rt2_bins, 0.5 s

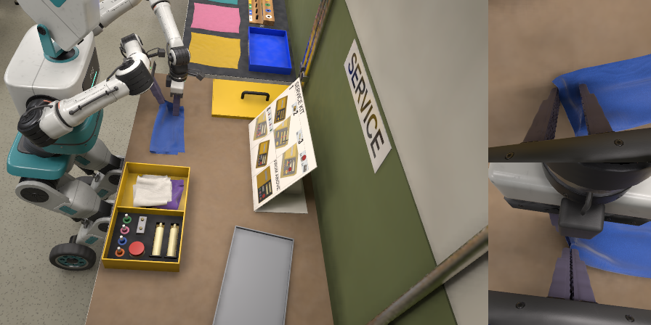R 353 127 66, 36 -4 -93, -3 -100 3, 2. L 413 127 18, -5 -2 -100, -2 -100 2, 33. Base. Camera 494 -1046 1131, 13 63 -77, 99 -4 13

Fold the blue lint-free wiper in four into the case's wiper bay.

0 128 128 128 128 128 128 254 128 128 125 128 128 128 210 128 128 128
